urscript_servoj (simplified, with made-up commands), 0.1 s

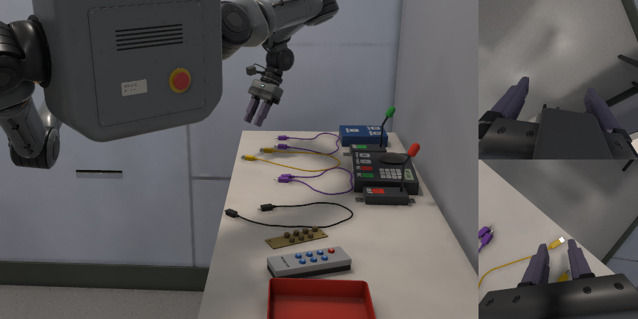R joints -33 100 6 81 -68 43 164, 343 -560 905, -1 51 -86, 98 17 9, 33. L joints 36 -16 -32 75 17 -114 20, 531 -55 900, 0 0 -100, 0 -100 0, 94. Torso joints 396. Base. Camera -1034 486 1416, 76 -55 -35, -59 -81 -1
right: servoj([-0.5696, 1.7378, 0.1103, 1.4078, -1.1892, 0.7491, 2.8613])
right: rq_move(166)
left: servoj([0.6233, -0.2840, -0.5669, 1.3126, 0.3013, -1.9968, 0.3410])
left: rq_move(0)
set_torso([0.396])
set_base([0.000, 0.000, 0.0000])

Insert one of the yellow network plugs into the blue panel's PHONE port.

right: servoj([-0.4487, 1.5970, 0.0908, 1.3239, -1.2449, 0.7227, 2.8221])
left: servoj([0.6244, -0.2840, -0.5675, 1.3112, 0.3010, -1.9965, 0.3415])
set_base([0.000, 0.000, 0.0002])
